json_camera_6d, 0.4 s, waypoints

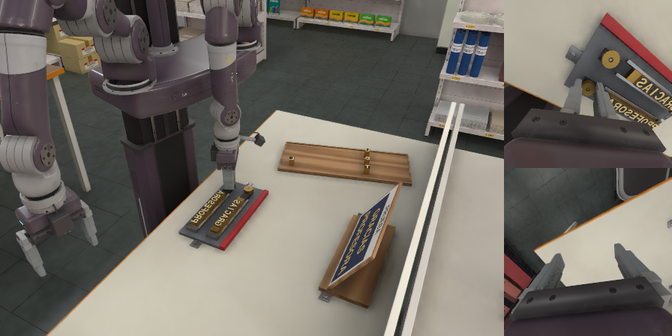R -352 159 798, 2 82 57, 68 -43 59, 94. L -64 40 1205, 2 82 57, -8 57 -82, 25. Base. Camera 751, -2 -82 -57
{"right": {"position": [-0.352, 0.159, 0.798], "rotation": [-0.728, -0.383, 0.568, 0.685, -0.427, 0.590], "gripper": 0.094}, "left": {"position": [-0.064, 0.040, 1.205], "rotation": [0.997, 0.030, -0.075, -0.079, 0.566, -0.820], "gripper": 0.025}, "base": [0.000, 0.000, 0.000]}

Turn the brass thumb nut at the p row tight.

{"right": {"position": [-0.352, 0.160, 0.798], "rotation": [-0.728, -0.380, 0.571, 0.685, -0.421, 0.594], "gripper": 0.094}, "left": {"position": [-0.062, 0.039, 1.205], "rotation": [0.935, 0.185, -0.303, -0.354, 0.543, -0.761], "gripper": 0.017}, "base": [0.000, 0.000, 0.000]}
